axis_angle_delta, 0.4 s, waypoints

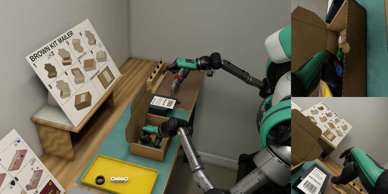R 521 -237 206, 57 13 -81, 79 20 58, 47, tips 15 4 125, 15 89 125, 6 44 74, -10 40 66, -22 39 60. L 524 69 18, 33 37 -87, -75 67 1, 32, tips 15 -14 124, 15 -79 125, 6 -44 69, -10 -41 60, -22 -40 54. Base. Camera 205 873 871, 31 -77 -56, -93 -38 1

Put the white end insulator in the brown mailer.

right position: 0.0 0.0 0.0; gripper: 4.7; middle: 0.0 0.0 0.0; ring: 0.0 0.0 0.0; little: 0.0 0.0 0.0
left position: -0.2 -0.2 2.0; rotation: -0.12 0.31 -0.94 0.8; gripper: 3.1; thumb: 0.0 0.0 0.0; index: 0.0 -0.1 0.0; middle: 0.0 0.1 0.5; ring: 0.0 0.0 0.3; little: 0.1 0.0 0.5
base: 0.0 0.0 0.0
